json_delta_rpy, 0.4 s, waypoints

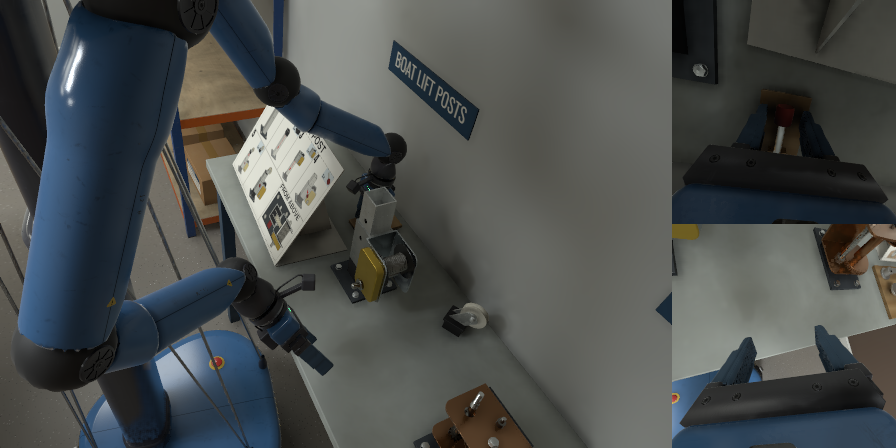R 273 -223 84, 60 -30 -74, 9 -90 43, 83. L 508 168 28, -14 -3 -99, -18 98 0, 46. Base. Camera 105 -684 883, 26 68 -69, 96 -26 10

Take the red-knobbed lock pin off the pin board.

{"right": {"position": {"x": 0.0, "y": 0.0, "z": 0.2}}, "left": {"position": {"x": 0.1, "y": 0.0, "z": -0.5}, "grip": 0.00}}
